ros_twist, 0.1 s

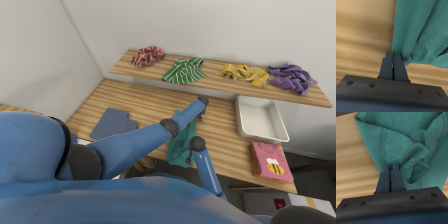R 368 -66 813, 21 4 -98, -1 100 4, 7. L 653 -79 812, 23 0 -97, 0 100 0, 8. Base. Camera 100 17 1576, 56 14 -82, 24 -97 0

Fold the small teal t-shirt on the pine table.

right_twist: {linear: {x: -0.003, y: 0.088, z: 0.004}, angular: {x: 0.16, y: -0.01, z: 0.00}}
right_gripper: {position: 0.009}
left_twist: {linear: {x: 0.000, y: 0.038, z: 0.000}, angular: {x: 0.00, y: 0.00, z: 0.00}}
left_gripper: {position: 0.009}
cmd_vel: {linear: {x: 0.000, y: 0.000}, angular: {z: 0.00}}
